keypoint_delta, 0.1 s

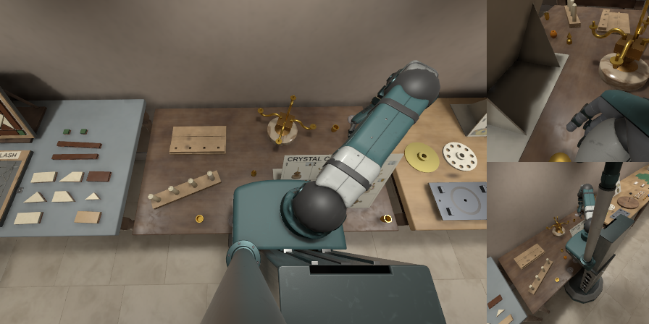R 520 739 408, 23 77 -59, -95 32 5, 47, tips 15 4 124, 15 89 126, 6 43 74. Base. Head 0 69. Camera 873, 0 93 36, 100 0 0

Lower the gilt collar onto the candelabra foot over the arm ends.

R503523485498525532484503506t500500500i500500500m500500500 B500500500 E500499
